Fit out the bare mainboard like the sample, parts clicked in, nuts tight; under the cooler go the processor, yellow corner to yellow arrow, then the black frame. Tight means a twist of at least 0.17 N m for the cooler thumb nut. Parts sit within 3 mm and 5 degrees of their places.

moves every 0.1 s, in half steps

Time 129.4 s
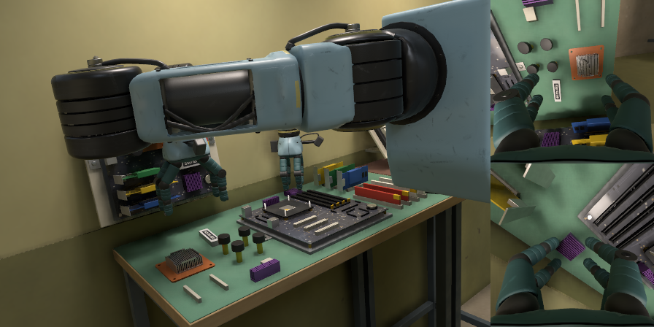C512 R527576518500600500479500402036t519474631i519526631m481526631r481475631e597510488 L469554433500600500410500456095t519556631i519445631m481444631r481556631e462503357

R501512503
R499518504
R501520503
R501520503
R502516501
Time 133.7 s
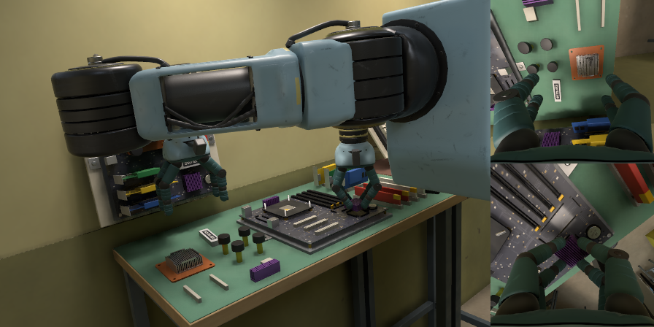C512 R555573459500600500598500481015t519484630i519515630m481514630r481483630e621505496 L469554433500600500410500456095t519556631i519445631m481444631r481556631e462502357

hold
hold
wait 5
R501500498500498500500
R501502498
R501504498500496500500
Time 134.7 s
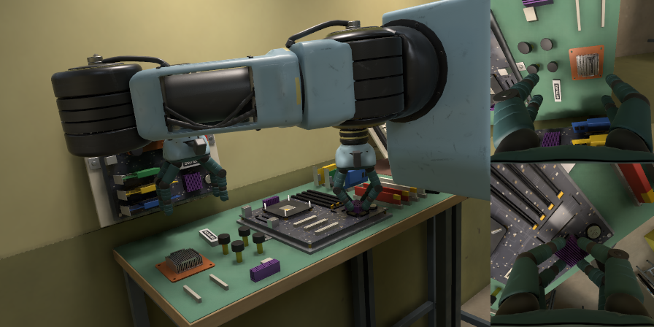C512 R555574459500600500598500482015t519484630i519515630m481514630r481483630e621506496 L470554433500600500410500456095t519556631i519445631m481444631r481556631e462502357

R503506499500496500500
R503508499
R503512499
R503512499500498500500i500480491m500480491r500523489
hold
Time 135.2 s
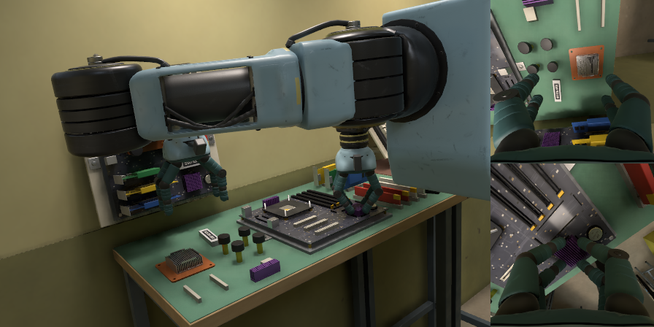C512 R555576459500600500599500484015t519484630i519515630m481515630r481483630e620506496 L470554433500600500410500456095t519556631i519445631m481444631r481556631e462502357

R503504499
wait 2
Rt500507497i500489496m500489496r500512495
Rt500499500i500500501m500499500r500499500
Rt500498500i500502500m500502500r500498500
Rt500496500i500504500m500504500r500496500
Rt500493500i500508499m500509500r500493500
Rt499492501i500510500m500510501r500492501
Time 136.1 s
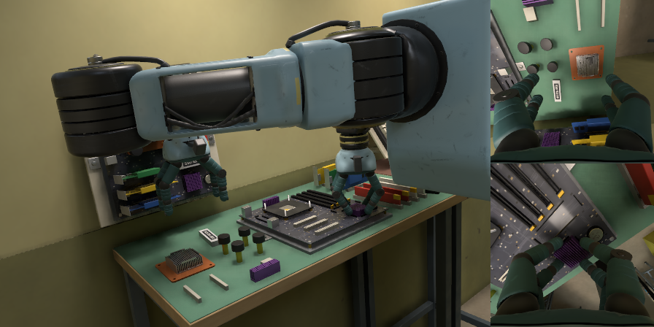C512 R555576459500600500599500485024t519479630i519519630m481521631r481478630e620507496 L469554433500600500410500456095t519556631i519445631m481444631r481556631e462502357

Ri500510501r500495501
Rt499494501i500510501m500503500
Rt500494501i500511501
R503496499i500512502
R503488499t500494502i500513502
R503480499i500513502
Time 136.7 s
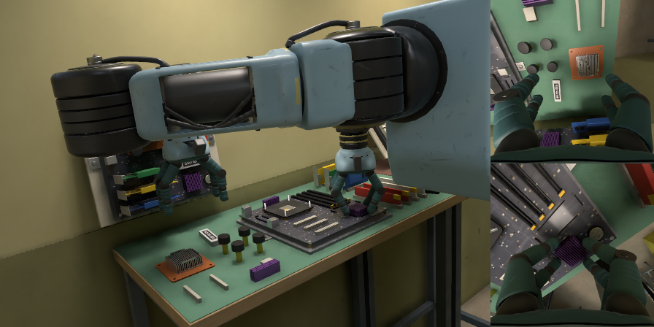C512 R555575459500600500599500485035t518473631i519524630m481525631r481474631e620506496 L469554433500600500410500456095t519556631i519445631m481444631r481556631e462502357

R504474501t500501500i500511502
R503476499i500501501
R503482499t500503499i500495500
R501490498i500493500
hold
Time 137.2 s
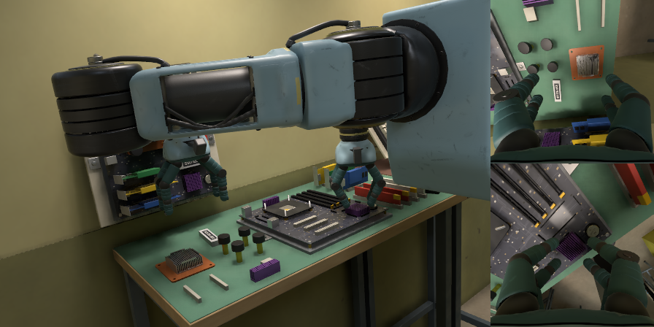C512 R555571459500600500599500485039t518474631i519529632m481525631r481474631e621505496 L470554433500600500410500456095t519556631i519445631m481444631r481556631e462502357

hold
hold
R503502499t500505500i500494499m500496500r500506499
Rr500506499
R501504498500502500500t500505500i500494500m500496500r500505500
Rt500505500i500495500m500496500r500504500
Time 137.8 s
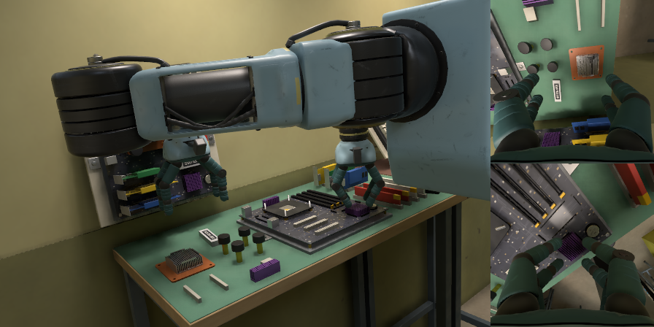C512 R555572459500600500599500484027t518479631i519521631m481522631r481479631e621505496 L470554433500600500410500456095t519556631i519445631m481444631r481556631e462502357

R501502498t500505500i500495500m500496500r500504500
R502502501500502500500t500505500i500495500m500496500r500505500
Rt500505500i500495500m500496500r500504500
R502502501500504500500t500505500i500495500m500496500r500504500
R503502499t500505500i500495500m500496500r500504500
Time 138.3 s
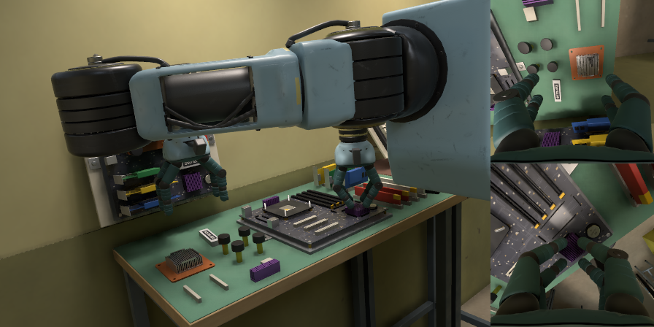C512 R555572459500600500599500483012t518486631i519515631m481517631r481484631e621505496 L470554433500600500410500456095t519556631i519445631m481444631r481556631e462502357

R501506498t500505500i500495500m500496500r500504500
R501516498t500505500i500495500m500496500r500504500
R501524498t500505500i500495500m500496500r500504500
R504528498t500505500i500495500m500499500r500504500
R504532498m500501500r500499500
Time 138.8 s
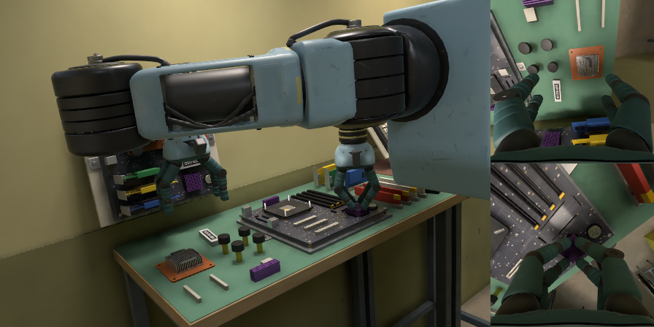C512 R555573459500600501598500482004t518492631i519511631m481513631r481489631e620506496 L470553433500600500410500456095t519556631i519445631m481444631r481556631e462502357

hold
R503532499
hold
hold
R504526501t500504498i500494498m500495498r500505498 L505502503t500494500i500505500m500505500r500495500
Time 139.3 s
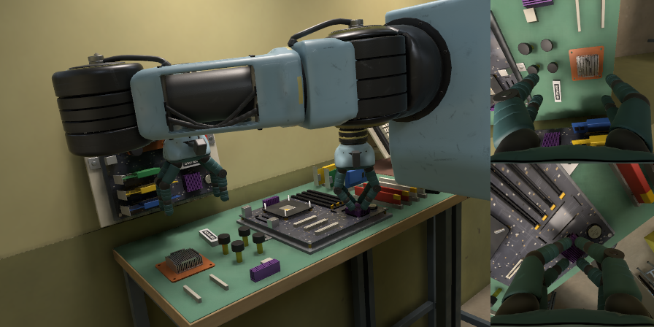C512 R554573459500600502598500482004t518492631i519512631m481514631r481487631e619506496 L470554433500600500410500456095t519556631i519445631m481444631r481556631e462502357

R504518501t500501499i500496499m500496499r500503499 L509504504t500488500i500511500m500511500r500489500
R508506503494498501500t500496500i500501500m500500499r500499500 L518512505t500488500i500511500m500511500r500489500
R513488506t500493500i500504500m500502500r500496500 L526520508t500488500i500511500m500511500r500489500
R522470518497492501500t500492500i500505500m500503500r500495500 L533530513t500488500i500511500m500511500r500489500
R536450532499486502500t501492501i500506501 L534536521t500488500i500511500m500511500r500489500
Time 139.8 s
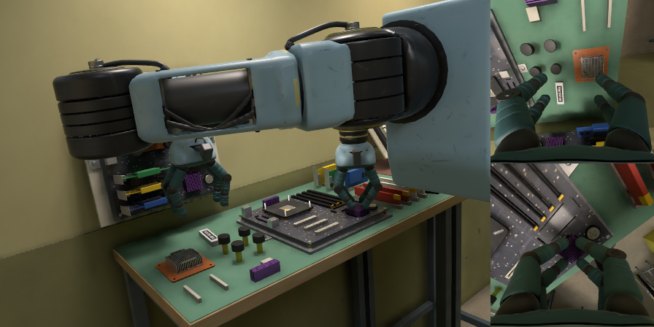C512 R555572460500600500599500483011t518486631i519514631m481515631r481485631e622505496 L473557434500600500410500456065t519539631i519458631m481458632r481542631e462504358

R555440548499476502500t500497500i500503500r500498500 L531542533t500488500i500511500m500511500r500489500
R570440561500468500500i500501500 L524544543t500488500i500512500m500512500r500488500
R581446576500462500500t500501500 L515546552t500488500i500512500m500512500r500488500
R592450585501458498500 L508544559t500495500i500513500m500512500r500488500
R597454591500456500500 L503540558t500495500i500508500r500489500
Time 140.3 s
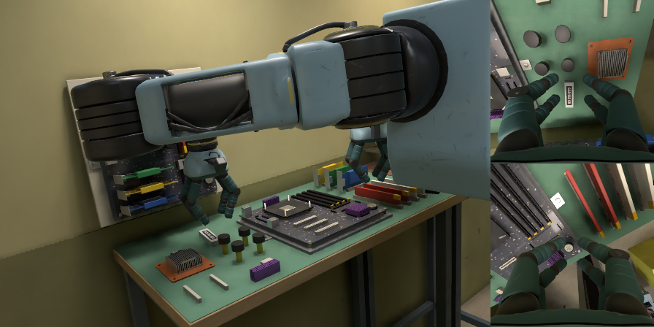C512 R568561472499600500600501504017t518484631i519516631m481516631r481484631e641500495 L477565443500600500410500456031t519522631i519475632m481474632r481526632e463507368

R601460594501454498500 L502534557t500496500i500506500m500506500r500494500
R602466595499452497500 L503526556t500497500i500503499m500504499r500497499
R602474595501452498500 L502522553t500493498i500510497m500510497r500491497e512504557
R602482595501452498500 L501520547t500499500i500502500m500502500r500498500
R599488593501454498500 L498518542
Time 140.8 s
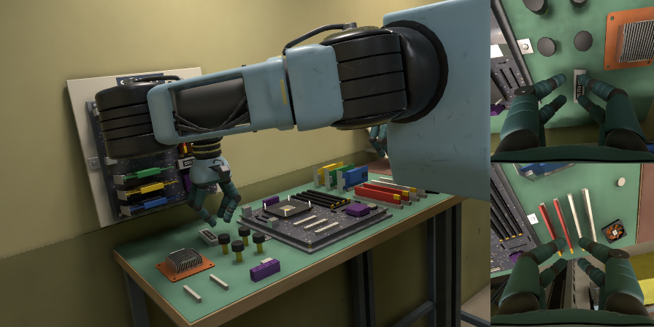C512 R588554491499600500594501535016t519484631i519516631m481516631r481483631e665501486 L477571454500600500410500456015t519516630i519484630m481484630r481516630e465509379

R588492583501460498500 L493514532m500498501
R574496568501466498500 L487512518
R555498550501474498500 L482510505t500501500
R536498532501482498500 L482508495
R520498516 L484506491
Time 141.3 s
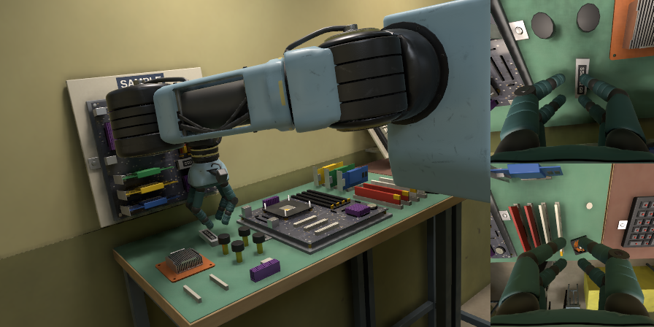C512 R602554504500600500583501555016t519484631i519516631m481516631r481483631e674502479 L475574458500600500410500456020t519518631i519482631m481482631r481518631e466509382

L488504492
hold
hold
R501500498
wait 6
R497498498
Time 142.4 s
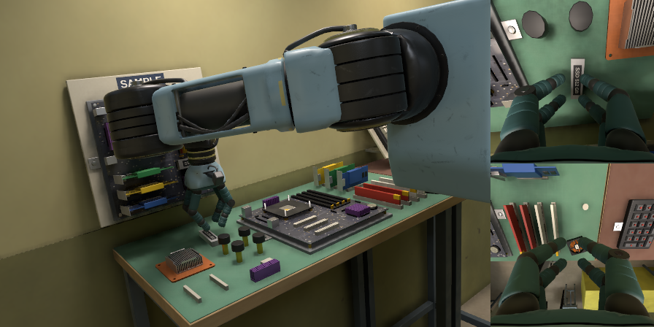C512 R603554505500600500582500557016t519484631i519516631m481516631r481483631e675502478 L473574457500600500410500456020t519518631i519482631m481482631r481518631e466510381

hold
hold
R499500497
R499500497
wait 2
L498502496
L495504494
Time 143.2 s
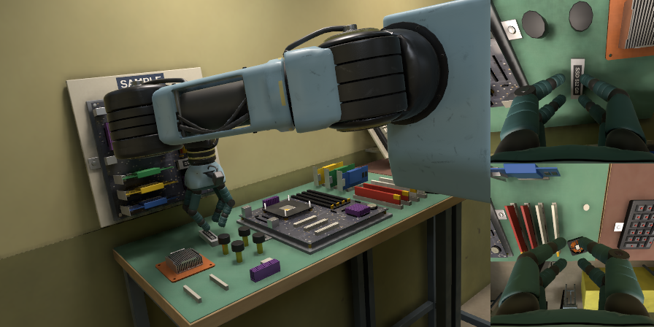C512 R603554505500600500582500557016t519484631i519516631m481516631r481483631e675502479 L473575457500600500410500456020t519518631i519482631m481482631r481518631e466510381

L492512490
L491516489
L492522490
L496522492
L498516496
